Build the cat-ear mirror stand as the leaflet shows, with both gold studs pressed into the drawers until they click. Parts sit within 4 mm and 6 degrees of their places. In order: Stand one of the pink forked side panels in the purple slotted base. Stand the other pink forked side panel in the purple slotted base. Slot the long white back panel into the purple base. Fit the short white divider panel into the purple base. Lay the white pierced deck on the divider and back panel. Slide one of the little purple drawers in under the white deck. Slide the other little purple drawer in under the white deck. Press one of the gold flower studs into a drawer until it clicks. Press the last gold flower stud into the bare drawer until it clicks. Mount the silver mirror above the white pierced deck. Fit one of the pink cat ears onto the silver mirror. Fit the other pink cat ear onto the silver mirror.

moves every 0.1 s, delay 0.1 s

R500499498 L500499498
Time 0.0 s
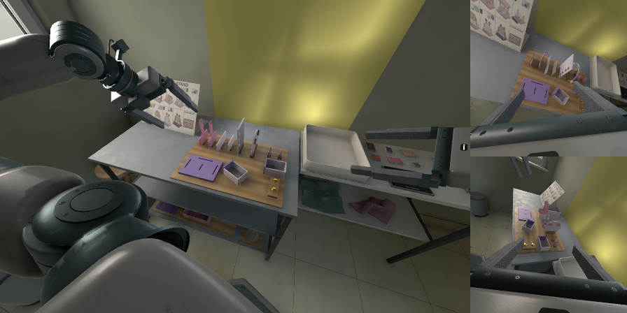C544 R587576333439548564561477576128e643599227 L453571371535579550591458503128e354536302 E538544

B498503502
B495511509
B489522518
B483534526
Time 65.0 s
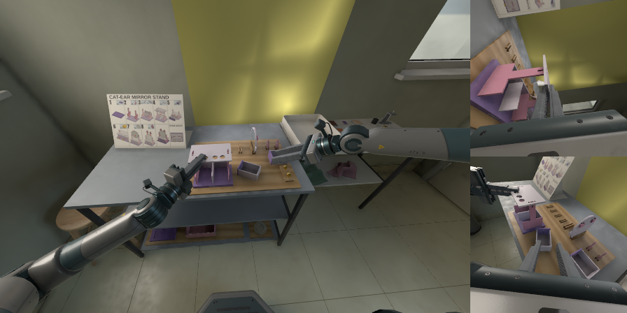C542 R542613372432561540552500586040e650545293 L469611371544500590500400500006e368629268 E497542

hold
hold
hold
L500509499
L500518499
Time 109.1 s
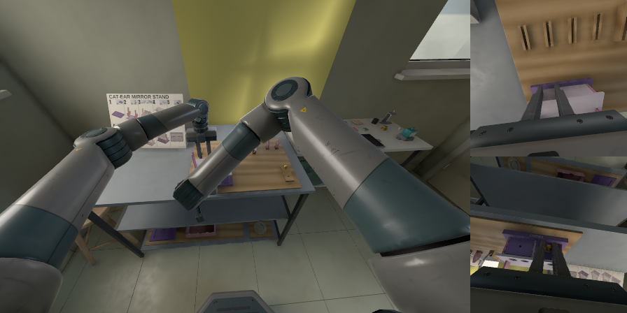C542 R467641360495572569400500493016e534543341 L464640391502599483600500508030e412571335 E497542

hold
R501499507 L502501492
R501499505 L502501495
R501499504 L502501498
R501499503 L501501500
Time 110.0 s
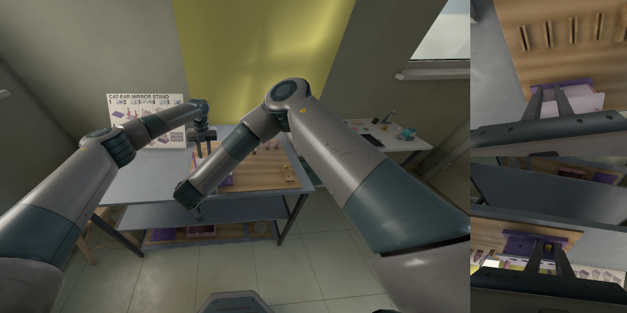C542 R467641361495571570400500494029e533543340 L465640391502598480600500507030e414571335 E497542

hold
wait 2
R503499487 L505499503500501500500
R506499475500502502500 L511499507
R517497469499509509500 L519499508
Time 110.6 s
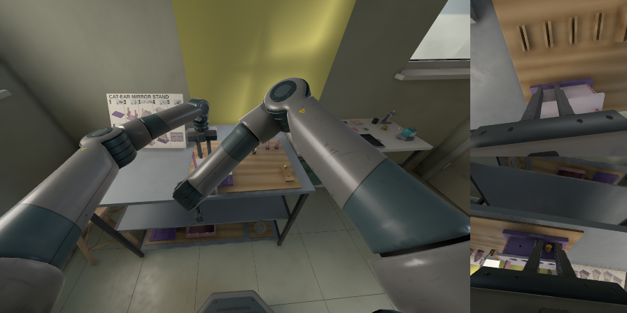C542 R467641359496571570400500494029e533543340 L465640392502598479600500507030e417571336 E497542

R530495473499517518500 L527498506
R544493486498527527500 L532498503
R552492497498533534500 L534499502
R559492506497538538500 L533499501500500500500
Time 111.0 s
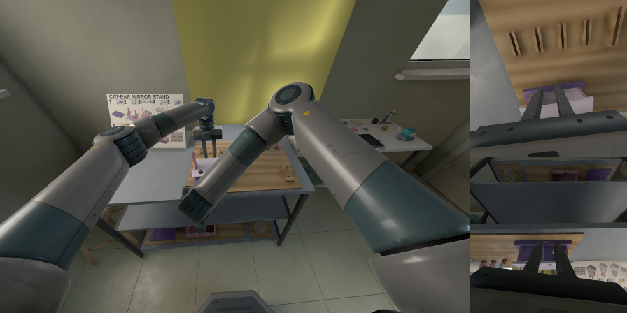C542 R476639352495571570403480513029e544549343 L473640394502598479600500506030e426571337 E497542

R562491509497540540500 L530499499
R563491511497542541500 L523499496
R564491512497542541500e593533492 L515499494
R563491514497542541500 L507499495
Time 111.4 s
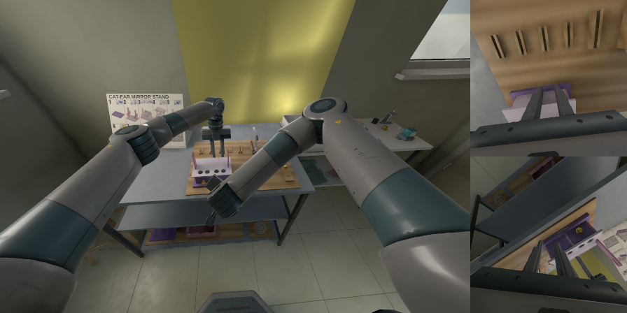C542 R495637355495571570434445551029e571560344 L481640394502598479600500506030e432571338 E497542

R563492515497542541503
R563493518497542541500
R563495520498542541500
R563496523498542541500e583529457
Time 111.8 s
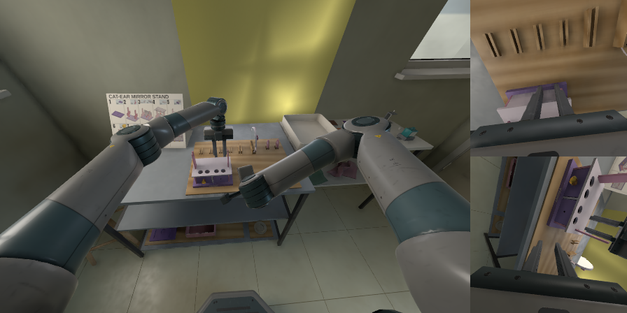C542 R514634360495571570492430571032e600570335 L483640393502598479600500506030e432571338 E497542

R562498525498542540500e577525454
R561498527498541540500e571520451
R560499528498541540500e564517450
R560499528498540539500
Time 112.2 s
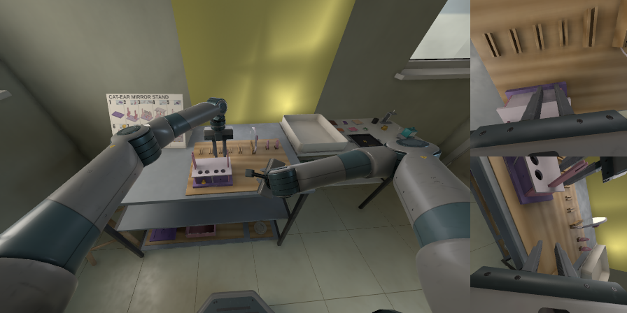C542 R534634368495571570552442562032e623577321 L483640393502598479600500506030e431571338 E497542

R558499527498539539500
R555499526498537537500
R551499524498534534500
R542499520498528528500
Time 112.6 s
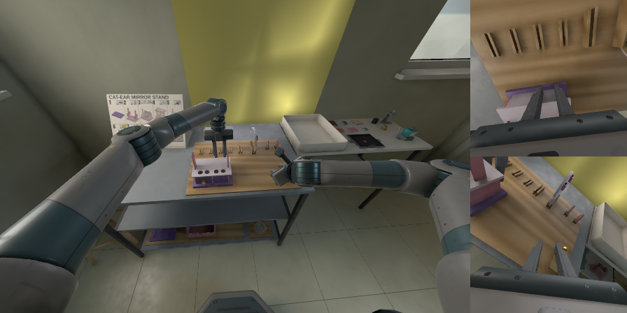C542 R550635375495571570588470536032e635580309 L483641393502598479600500506030e431571338 E497542

R532499515499522521500e518501478
R521499510500515514500e511499487
R513499506500510509500
R507499503
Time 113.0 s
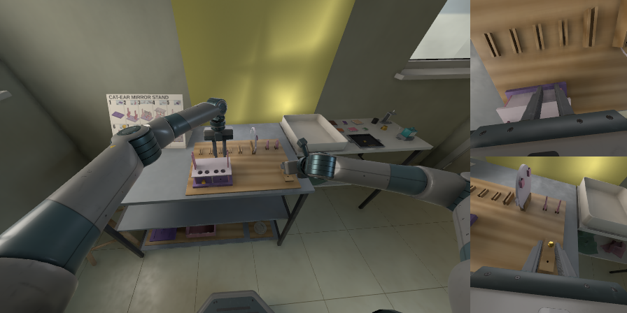C542 R562635381495571571600497510032e643581299 L482641393502598479600500506030e431571338 E497542

hold
hold
hold
hold
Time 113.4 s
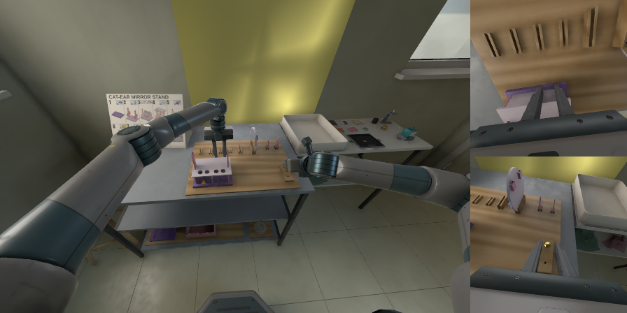C542 R563635382495571571600500506032e643581299 L482640393502598479600500506030e431571338 E497542

hold
hold
R497498499
hold
R497498499
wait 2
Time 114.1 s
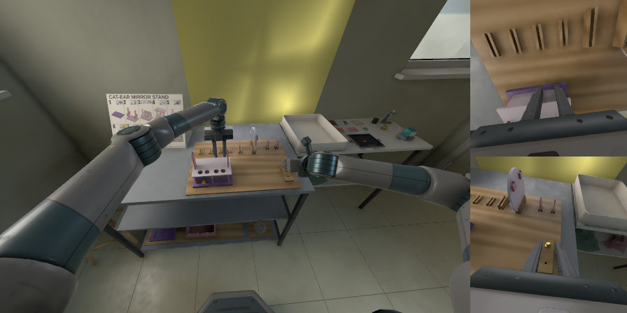C542 R563635382495571571600500506032e643581299 L482640393502598479600500506030e431571338 E497542

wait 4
R499507504
R499515510
R499521514
R499521514
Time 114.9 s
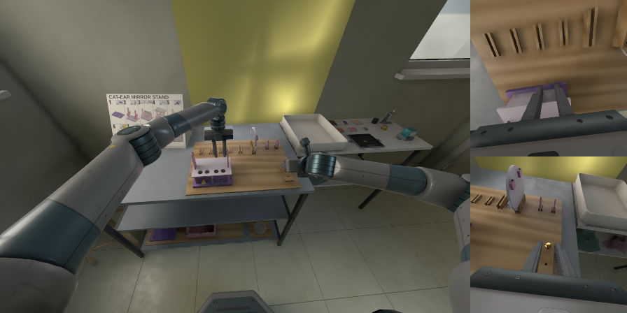C542 R563638385496571571600500506032e642583300 L482640393502598479600500506030e431571338 E497542

R499516511
R499511507
R499506504500501500500
R499502501
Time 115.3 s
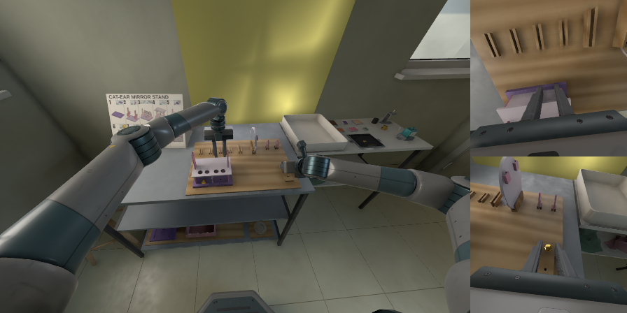C542 R563643388496571571600500506032e640585301 L482640393502598479600500506030e431571338 E497542

hold
R499499499500500500500
R499499499500500500467
hold
hold
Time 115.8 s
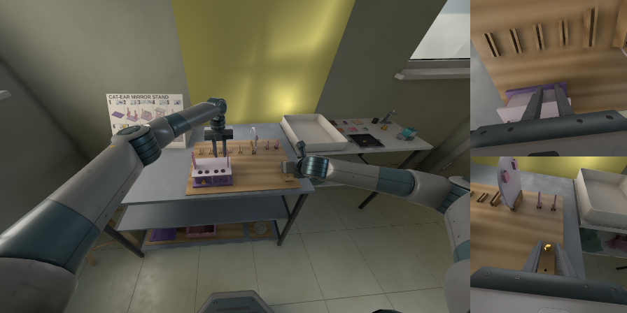C542 R563643388496571570600500506017e640585301 L482640393502598479600500506030e431571338 E497542

hold
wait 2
R497488498500498498500
R493479496500494494500
R482477490501485486500e493485514
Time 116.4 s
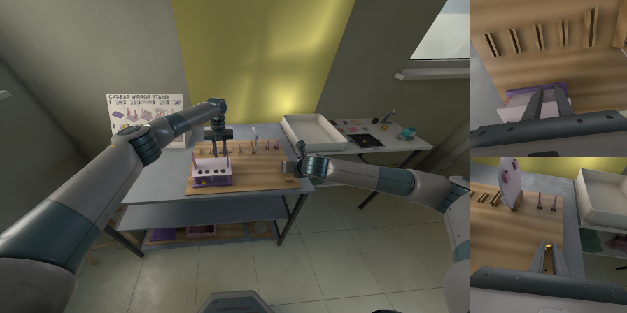C542 R562641387496571570600498508016e640584301 L482640393502598479600500506030e431571338 E497542

R470484483502476477500e486486521
R460491478502468468500e478488529
R454495474503463463500e471488534
R451496473503460460500
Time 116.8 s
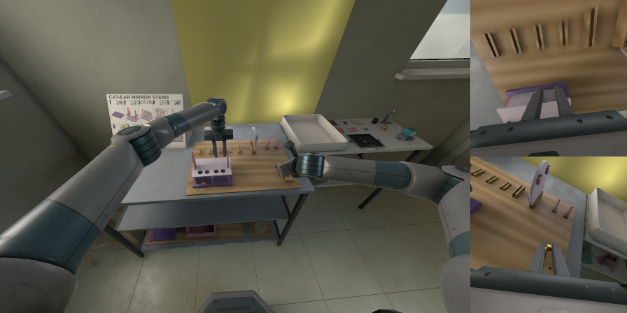C542 R552637382495571570588470536016e635580309 L482641393502598479600500506030e431571338 E497542

R450496471503459459500
R449496471503458458500
R449497472503458458500e450478543
R449498473503458458500
